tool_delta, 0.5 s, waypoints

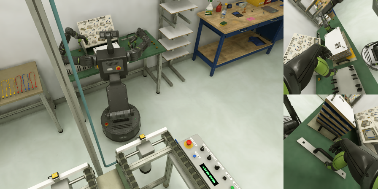R -137 1528 2260, 0 100 0, -94 0 -33, 44, tips 15 18 124, 21 76 126, 4 77 126, -13 75 121, -28 77 109. L -643 1278 1943, 0 100 0, -81 0 -59, 50, tips 15 -15 124, 21 -79 125, 4 -79 125, -13 -80 121, -28 -81 110. Base. Camera 2442, -1 73 68, 100 1 0

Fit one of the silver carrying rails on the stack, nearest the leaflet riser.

R500499517500500499475t501520496i499486498m500491498r500495500l500494500 L500500500500500500499t500500500m500501500r500500500l500500500 B500500500
